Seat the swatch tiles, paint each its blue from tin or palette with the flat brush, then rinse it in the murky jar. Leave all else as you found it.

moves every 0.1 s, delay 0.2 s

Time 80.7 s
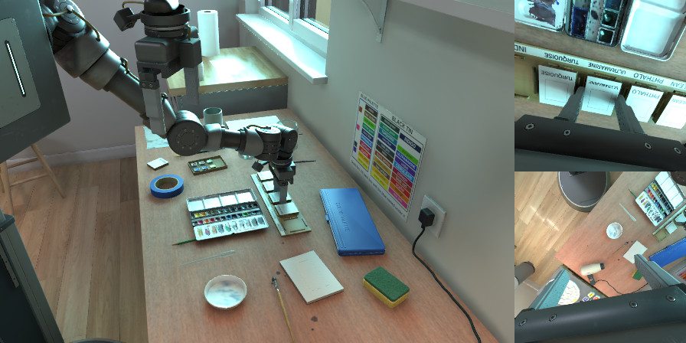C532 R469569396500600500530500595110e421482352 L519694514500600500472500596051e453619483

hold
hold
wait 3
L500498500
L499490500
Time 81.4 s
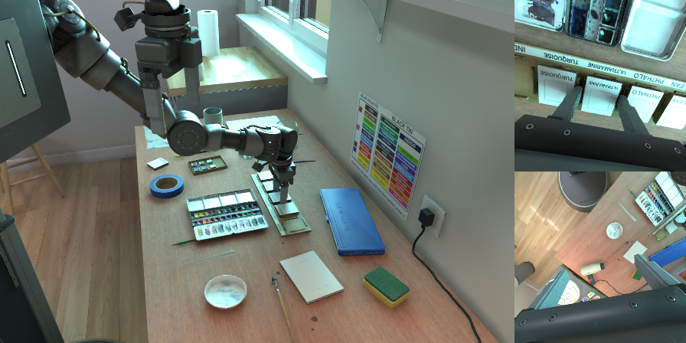C532 R469569396500600500530500595110e421482352 L519694514500600500472500596060e453619483

L496481503500501499526
L484479512500505497500
L469483522501509495500
L458488528501513494500
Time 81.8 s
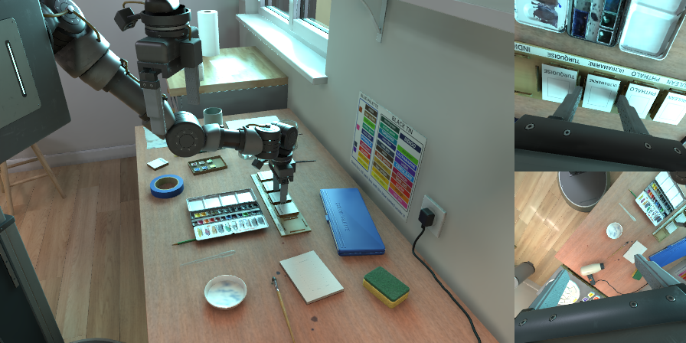C532 R469569396500600500530500595110e421482352 L518690514500600500473500596060e452621483

L455491530500514494500
L454494530500515494500
L454495529500515494500
L453495528501515495500
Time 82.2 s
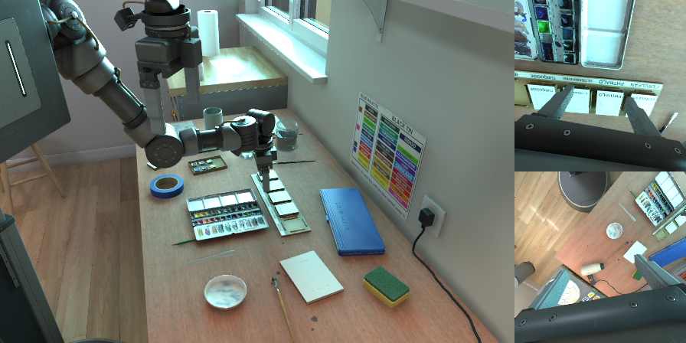C532 R469569396500600500530500595110e421482352 L506685523507600500486501599086e434631487

L453495527502515496500
L452495526502515497500
L451496526502516498500
L452497525502515500500e482504503
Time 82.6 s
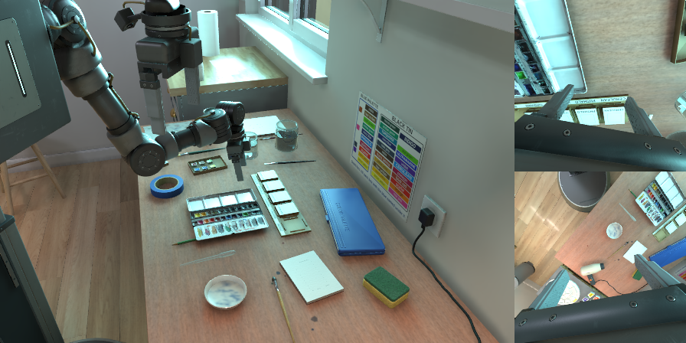C532 R469569396500600500530500595110e421482352 L485682536516599498510500599086e421637485

L451498524502515501500e482504505
L450499523502514502500e482503505
L449500522503513502500e482503504
L448502522503513503500
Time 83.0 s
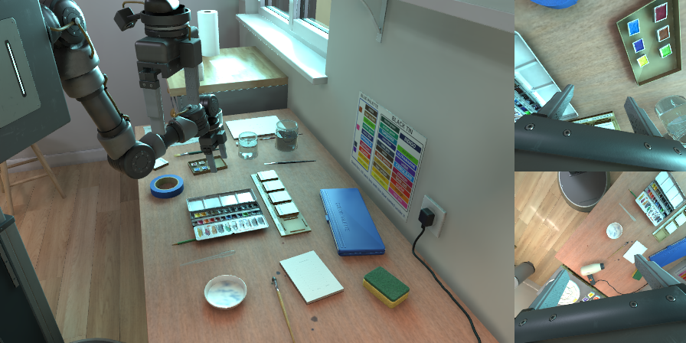C532 R469569396500600500530500595110e421482352 L465681546517599497532497595086e414639485

L449504522503512504500
L449505522503511505500
L450506521503510505500
L448508522502510505500
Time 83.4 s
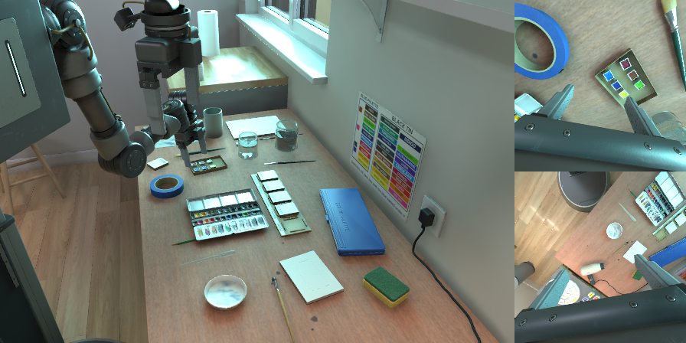C532 R469569396500600500530500595110e421482352 L444682556513599498549495587086e407640487

L449509521502510505500
L449510520502510505500
L452510517501509505500
L461508514500508505500
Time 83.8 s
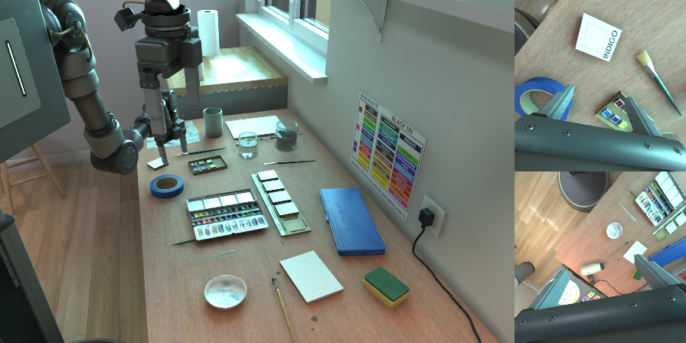C532 R469569396500600500530500595110e421482352 L423685565506600500561496579086e400640490

L473506509500505503500
L487503505500503502500
L496501501500501501500
hold
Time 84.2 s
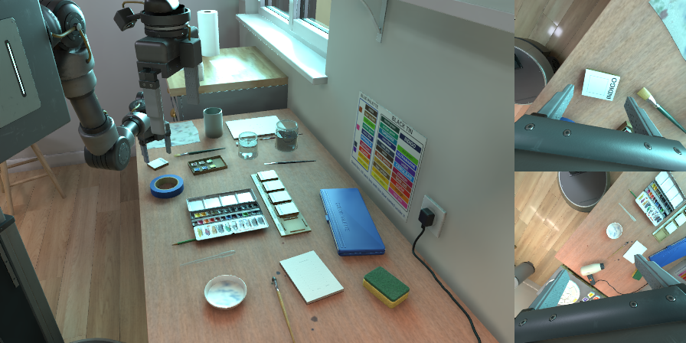C532 R469569396500600500530500595110e421482352 L408688570501600500570499572086e395640494

hold
hold
L501507500
L502514500
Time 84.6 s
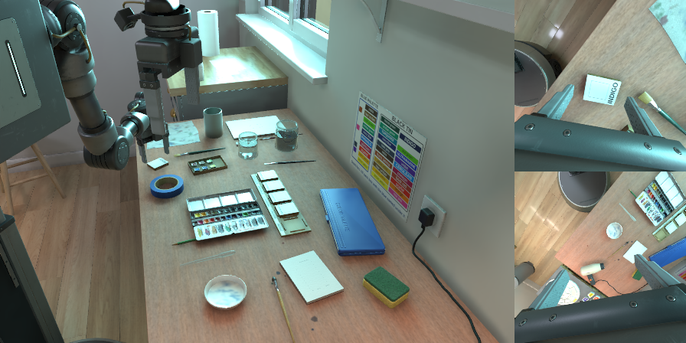C532 R469569396500600500530500595110e421482352 L406689571500600500571500571086e394640494

L502517500500499500500
L502515500
L501510500
hold
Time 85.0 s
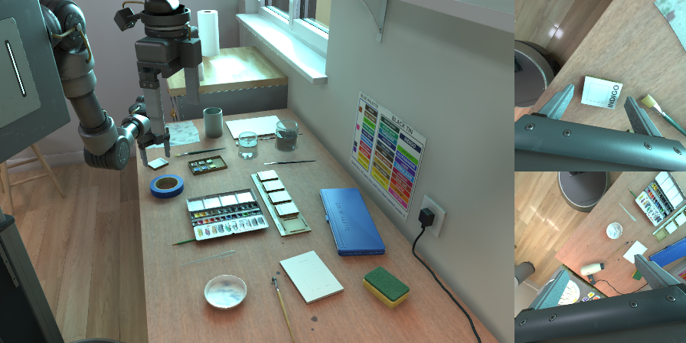C532 R469569396500600500530500595110e421482352 L406693571500600500570500571086e395640494

hold
L500499499500500500460
L500499499500500500460
L500500500500500500460
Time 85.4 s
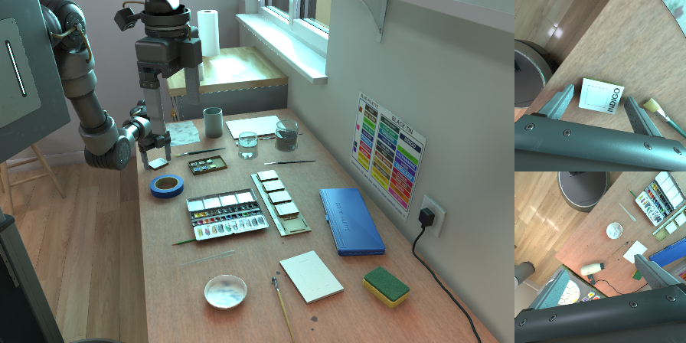C532 R469569396500600500530500595110e421482352 L407696571500600500570500572086e395640494

L500500500500500500460
L500500500500500500490
L500500500500500500490
L500500500500500500490
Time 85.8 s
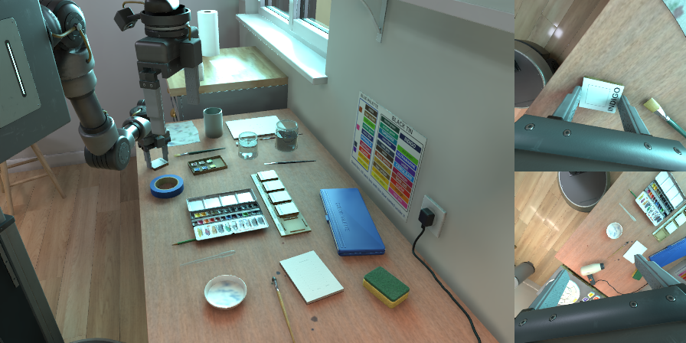C532 R469569396500600500530500595110e421482352 L407696571500600500570500571061e395640494

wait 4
L501489499
L503477498500498498500
L511467492502493495500
L521465485503488491500
L528470480503485490500
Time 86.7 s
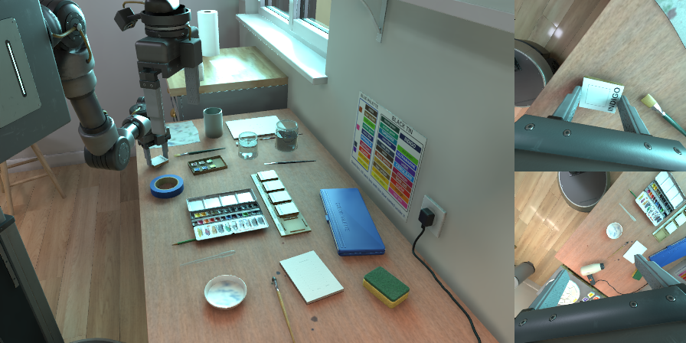C532 R469569396500600500530500595110e421482352 L407693571500600500570500572061e395640494

L531476479502483491500e512503479
L532482478501481492500e507503478
L532485478501481492500
L532487477501481493500
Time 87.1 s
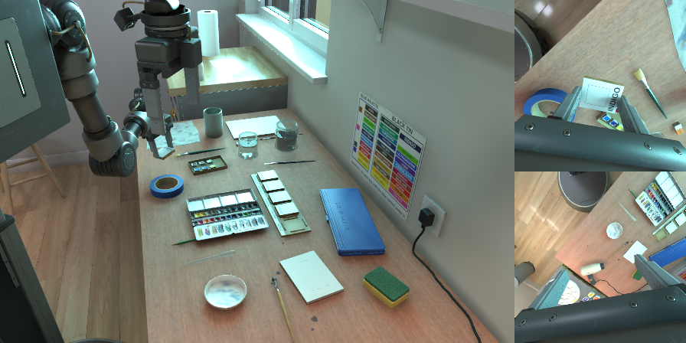C532 R469569396500600500530500595110e421482352 L417679564512599506553488584061e401641485

L532487476500481494500
L531488476500481494500
L530490477500481494500
L529492477499481494500
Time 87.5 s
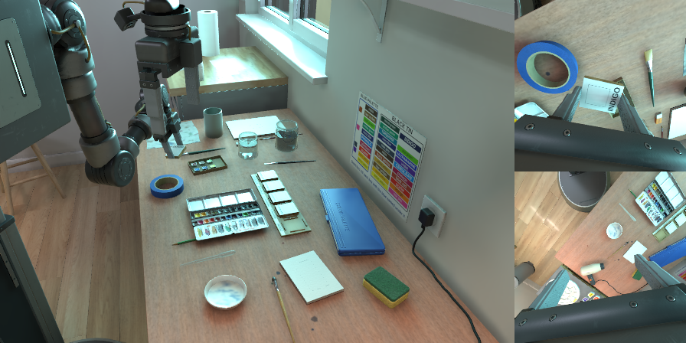C532 R469569396500600500530500595110e421482352 L431673554519597512526483595061e401642476

L529493476499480494500
L528494477498480494500
L528494476498480494500
L527495476498481494500
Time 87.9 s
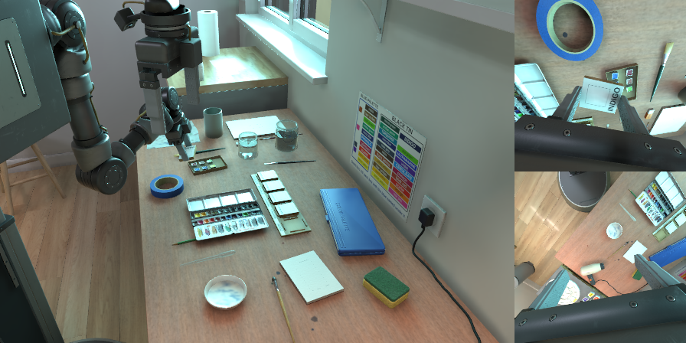C532 R469569396500600500530500595110e421482352 L443670544523596517498483598061e396643471

L526497476498481495500
L525498477497481495500
L525499477496480495500
L526500477496480495500
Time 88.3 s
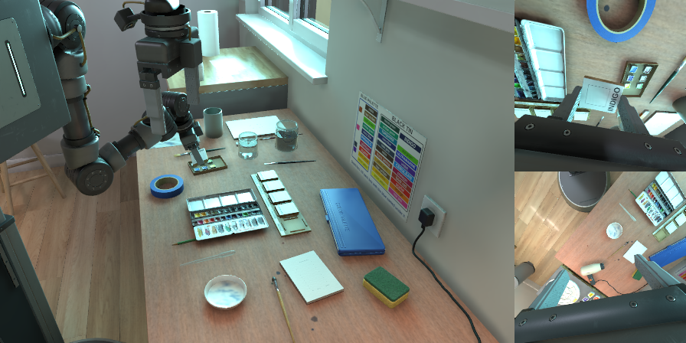C532 R469569396500600500530500595110e421482352 L454668534525594522470486594061e388643473

L526501476496480495500
L525502476496481495500
L525502476495481496500
L526503477495481496500
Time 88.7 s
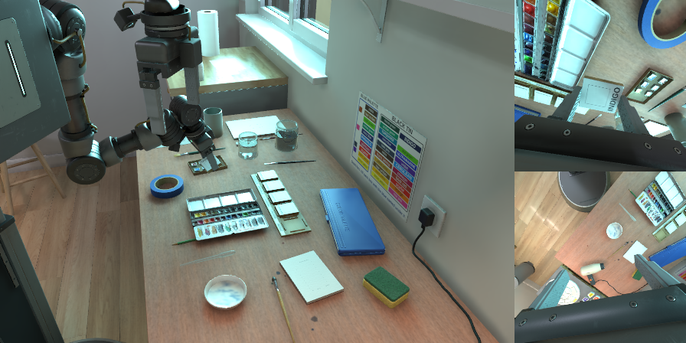C532 R469569396500600500530500595110e421482352 L464668525525594524444493582061e382641486

L526503477494480496500
L527504477494481496500
L528505476494481497500
L528505476494481498500
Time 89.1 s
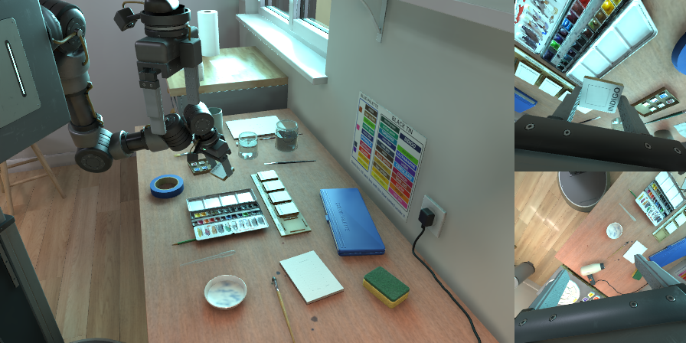C532 R469569396500600500530500595110e421482352 L474669515523594524423502564061e388639496

L529505476493481498500
L531506475492481498500
L532507475492481498500
L533507476492482499500
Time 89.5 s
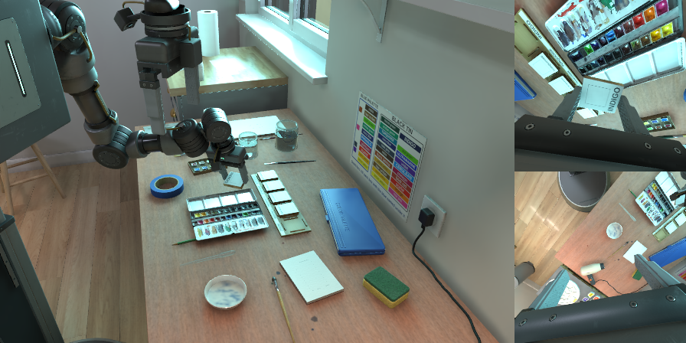C532 R469569396500600500530500595110e421482352 L486672505520595522409510541061e400638498

L536508476491482499500
L539508475491482500500
L541509476491482501500
L543510477491482503500
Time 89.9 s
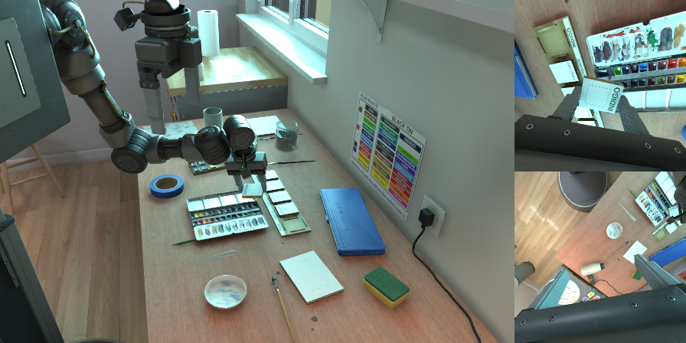C532 R469569396500600500530500595110e421482352 L499675495516597516402514514061e416637490

L544513479491482504500
L543519482492484506500
L537524487494487508500
L524524491496491506500
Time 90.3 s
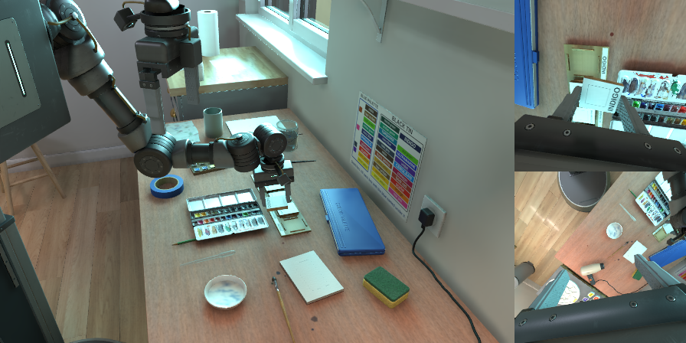C532 R469569396500600500530500595110e421482352 L517680485509599506401510486061e437631477

L512521496498495503500
L503513500
hold
hold
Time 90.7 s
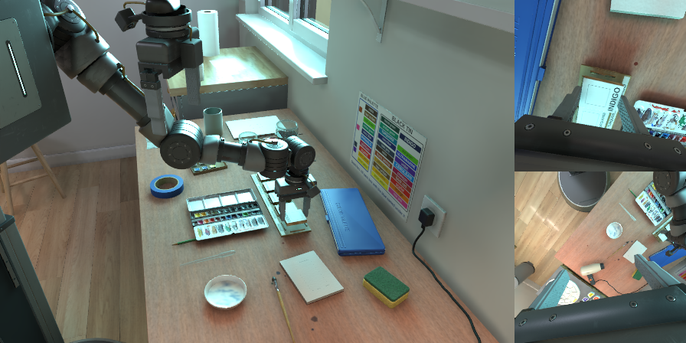C532 R469569396500600500530500595110e421482352 L528689481500600500404500472061e454620469

hold
hold
L500505500
L499508500
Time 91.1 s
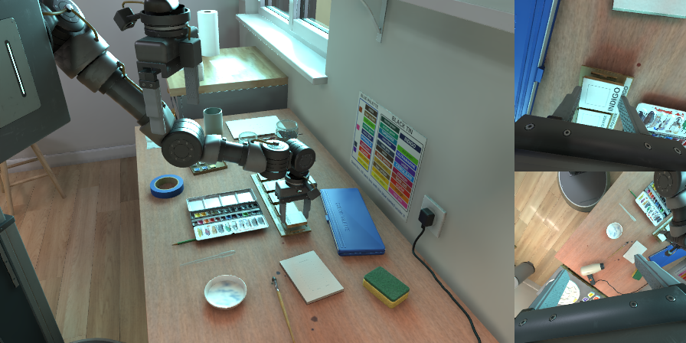C532 R469569396500600500530500595110e421482352 L528690481500600500404500472061e455619469

L499509499
L500508500
hold
hold
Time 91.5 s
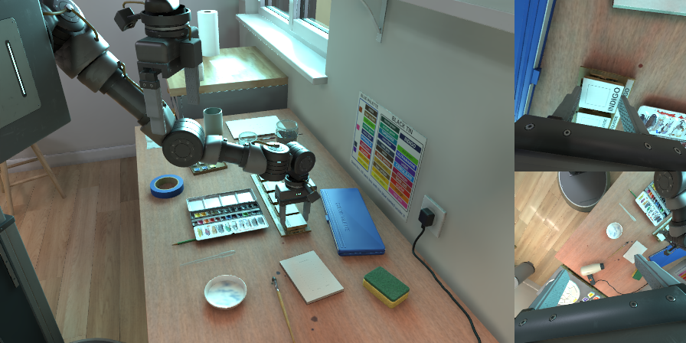C532 R469569396500600500530500595110e421482352 L528693481500600500404500472061e455619469

hold
L499501500500500500510
L499501500500500500509
hold
hold
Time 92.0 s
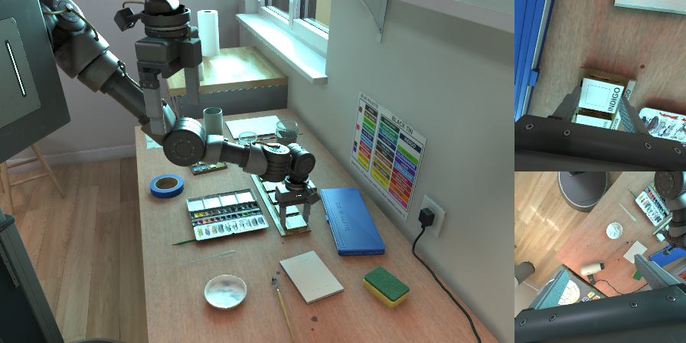C532 R469569396500600500530500595110e421482352 L528694481500600500404500472061e456618469

L500494500
L501483500
L501477497501504498500
L501476494503510495500
